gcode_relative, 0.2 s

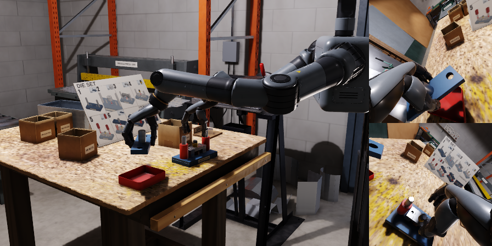R 568 78 114, 1 -1 -100, 88 -48 1, 66, tips 17 5 124, 27 88 125, 6 88 125, -13 40 66. L 703 314 136, -1 0 -100, -99 -16 1, 48, tips 17 -13 124, 26 -77 125, 6 -77 125, -15 -77 122. Base. Camera 313 1459 499, 20 -95 -24, -98 -21 0

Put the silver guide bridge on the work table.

T1 G91 G1 X0.1 Y2.8 Z-22.0 A-0.4 B0.2 C-0.7 S66.4
T2 G91 G1 X4.8 Y7.9 Z0.0 A0.1 B0.0 C1.5 S33.5
